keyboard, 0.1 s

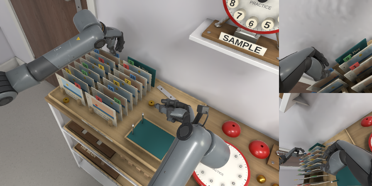R 84 537 418, -80 20 56, 58 47 66, 18, tips 17 30 124, 25 64 125, 6 64 124, -13 40 67. L -87 581 750, 5 100 8, -58 10 -81, 13, tips 17 -32 124, 25 -61 125, 6 -62 125, -13 -40 67. Base. Camera 727, 2 75 66, 100 -2 0

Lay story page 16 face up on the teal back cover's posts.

R> x1 L> f6 s1 x4 thumb 0 -5 0 index 0 2 0 middle 0 3 0
